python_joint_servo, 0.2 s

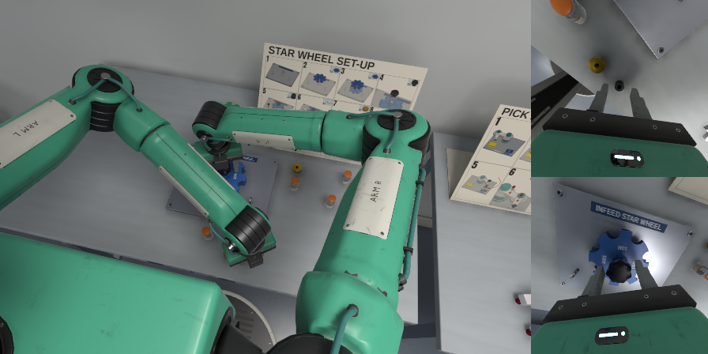R joints 78 17 -105 97 -105 74 -121, 512 0 72, 1 0 -100, 42 -91 1, 57. L joints 75 -6 -115 106 -112 73 -25, 303 -127 41, 1 0 -100, 58 -81 0, 42. Torso joints 770. Base. Camera 116 -201 825, 46 10 -88, 22 -98 1
right.servo_j([1.353, 0.295, -1.828, 1.691, -1.838, 1.286, -2.115])
right.gripper.move(0.057)
left.servo_j([1.309, -0.109, -2.013, 1.849, -1.960, 1.274, -0.444])
left.gripper.move(0.042)
torso.move(0.770)
base.move(0.000, 0.000, 0.000)

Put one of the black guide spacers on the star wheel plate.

right.servo_j([1.373, 0.287, -1.853, 1.688, -1.821, 1.272, -2.407])
